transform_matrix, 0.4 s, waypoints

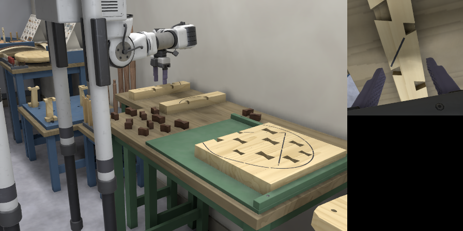R 705 426 71, 0 0 -100, 1 -100 0, 67. Base. Camera -272 -1023 485, 56 76 -33, 81 -59 0
matrix: 1.000 0.007 -0.004 0.705 0.007 -1.000 -0.004 0.426 -0.004 0.004 -1.000 0.071; gripper: 0.067
base: 0.000 0.000 0.000

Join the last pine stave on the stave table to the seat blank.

matrix: 1.000 0.002 -0.003 0.706 0.002 -1.000 -0.004 0.426 -0.003 0.004 -1.000 0.040
